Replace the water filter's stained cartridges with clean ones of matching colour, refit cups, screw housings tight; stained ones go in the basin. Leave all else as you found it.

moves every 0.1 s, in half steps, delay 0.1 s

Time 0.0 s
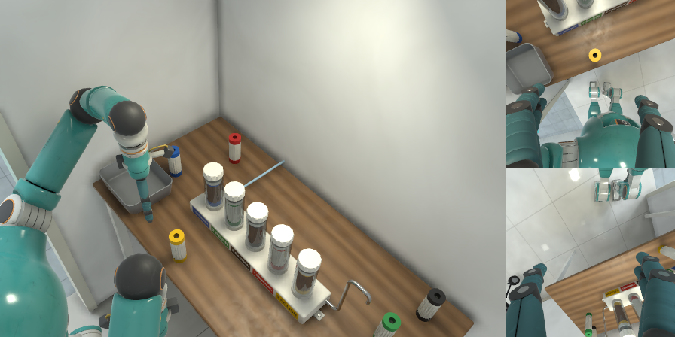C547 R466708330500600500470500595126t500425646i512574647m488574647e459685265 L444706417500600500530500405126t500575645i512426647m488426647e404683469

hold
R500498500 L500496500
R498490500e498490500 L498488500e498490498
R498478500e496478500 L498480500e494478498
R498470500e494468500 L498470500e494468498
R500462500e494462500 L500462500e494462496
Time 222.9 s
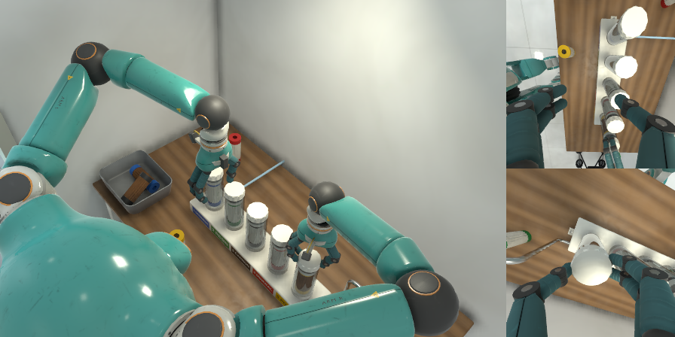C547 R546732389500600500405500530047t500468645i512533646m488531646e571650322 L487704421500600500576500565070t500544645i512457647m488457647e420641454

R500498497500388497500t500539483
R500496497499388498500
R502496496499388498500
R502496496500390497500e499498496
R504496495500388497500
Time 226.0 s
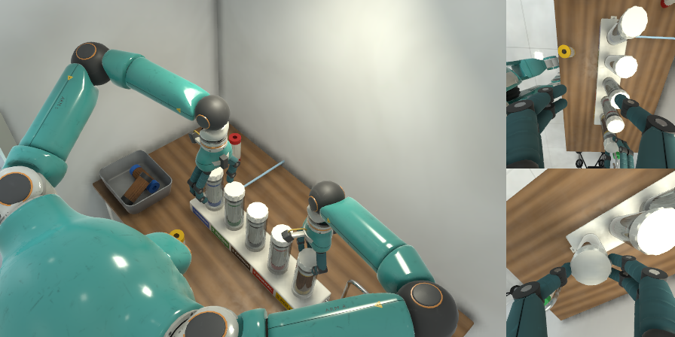C547 R546731389500600500474500597047t500467645i512533646m488531646e572655321 L487704421500600500576500565070t500544645i512457647m488457647e420641454

R500500500500516500500t500498500i500502500m500502500
R500502500500538500500t500497500i500503500m500503500
R500502500498564501500t500497500i500504500m500504500
R499500498498588501500t500493500i500507500m500508500
R499500498498606501500i500505500e498494501
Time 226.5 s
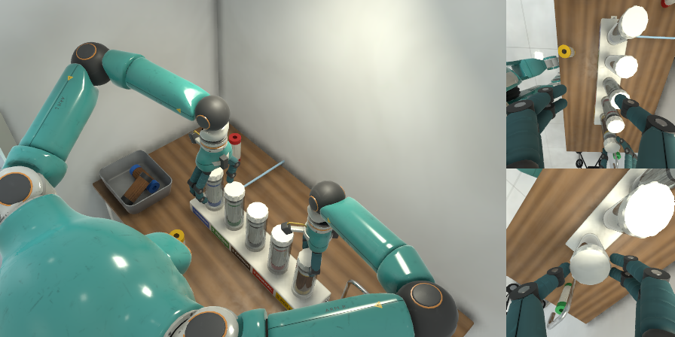C547 R546731389500600500512500599056t500463645i512536647m488535647e572655321 L487704421500600500576500565070t500544645i512457647m488457647e420641454

R500500500500614500500t500496500
R500500500500614500500
R499502498498616501500i500501500
R500500500498616501500e498492501
R500498500500614500500
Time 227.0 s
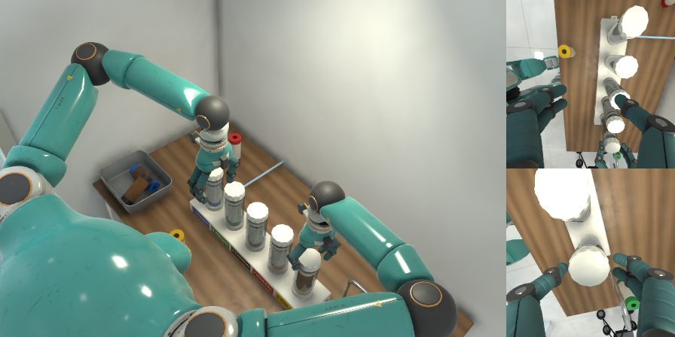C547 R546731389499600499593501537066t500458645i512540647m488540647e572655321 L487704421500600500576500565070t500544645i512457647m488457647e420641454

R500498500500616500500
R502502499500616500500
R500500500500616500500e499492498
R500500500500614500500
R500498500500614500500
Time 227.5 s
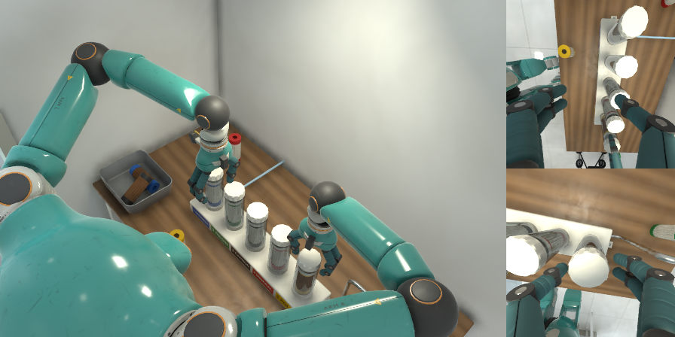C547 R546731389500600500576500434066t500458645i512541647m488540647e572653321 L487704421500600500576500565070t500544645i512457647m488457647e420641454

R500500500500616500500e500494500
R500500500500616500500
R500500500501616502500
R501498502501614502500e498492501
R500500500498614501500
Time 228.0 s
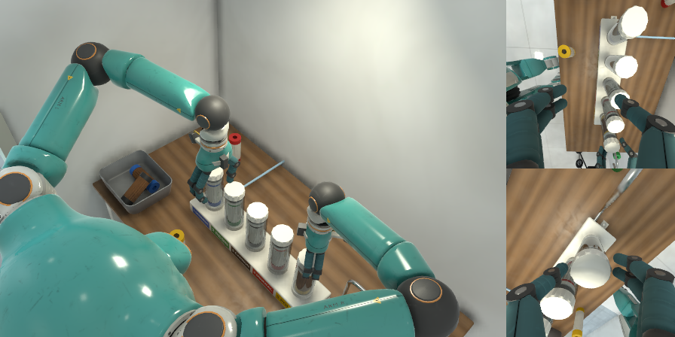C547 R546731389500600501477501403066t500458645i512541647m488540647e572652321 L487704421500600500576500565070t500544645i512457647m488457647e420641454

R500500500498616501500
R500498500500616500500
R500498500500616500500e497490502
R500500500500616500500
R498500501500616500500
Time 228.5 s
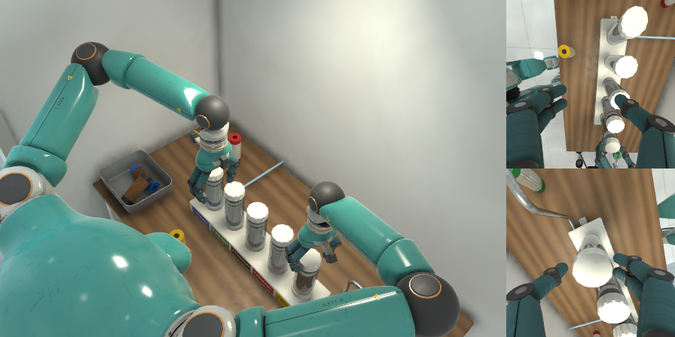C547 R546731389501600500403501475066t500458645i512541647m488540647e571650322 L487704421500600500576500565070t500544645i512457647m488457647e420641454

R500502500500616503500
R500500500500612503500e497492502
R500500500500596500500
R500498500500574500500
R500500500500542500500
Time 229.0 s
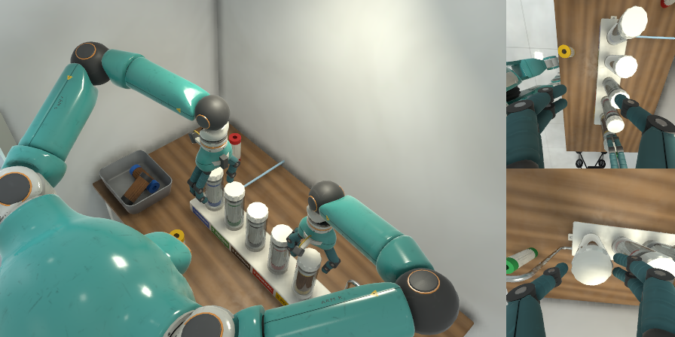C547 R546731389501600500426500567066t500458645i512541647m488540647e571649323 L487704421500600500576500565070t500544645i512457647m488457647e420641454

hold
R500500500
hold
Rt500504500i500496500m500496500
Rt500512500i500488500m500488500
R497500500500498503500t500512500i500488500m500488500
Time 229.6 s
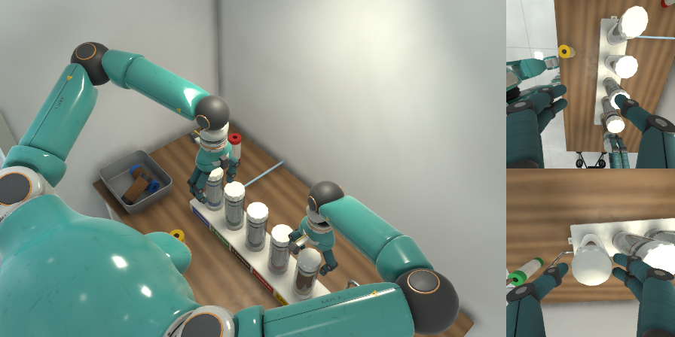C547 R546731389501600500435500576063t500459645i512539647m488539647e571649323 L487704421500600500576500565070t500544645i512457647m488457647e420641454

R497498500500496503500t500505500i500496500m500496500
R499498498500494500500t500518495i500487497m500487497
R499500498500488500500t500534486i500474492m500474492
R500500500500478500500t500543479i500465487m500466487
R498498501500458500500t500541480i500467488m500467488
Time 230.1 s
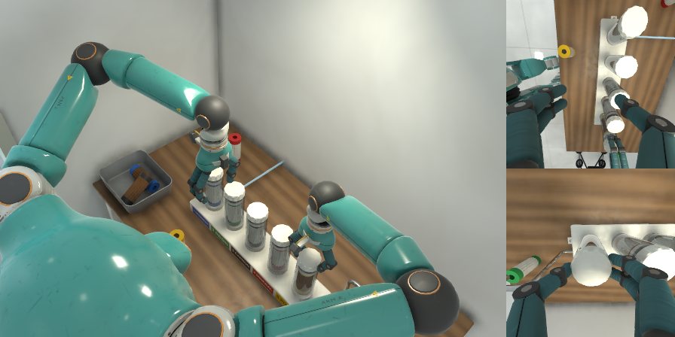C547 R546731389499600500429500571047t500468645i512533646m488532646e571649322 L487704421500600500576500565070t500544645i512457647m488457647e420641454

R498498501502436499500t500542480i500464487m500464487
R497498500502414499500t500541481i500465488m500465488e500498500
R499496498499394498500t500540481m500466488
R499496498499386498500
R499496498500386500500t500539482i500466488
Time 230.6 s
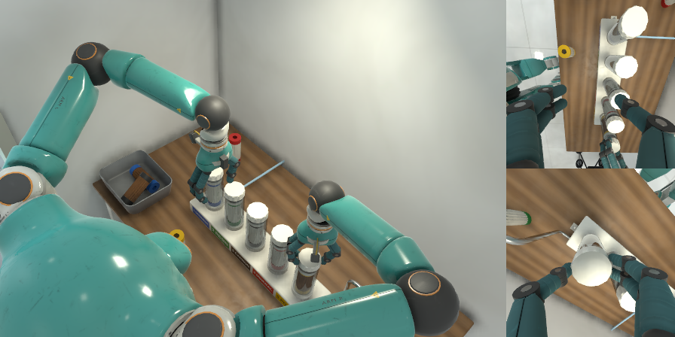C547 R546731389500600500400500502047t500468644i512532646m488532646e571649322 L487704421500600500576500565070t500544645i512457647m488457647e420641454

R499496498502386499500i500467489m500467489e500500497
R500496497500386497500t500539483
R500496497500384497500
R502496496500384497500
R502496496502386499500e499500496
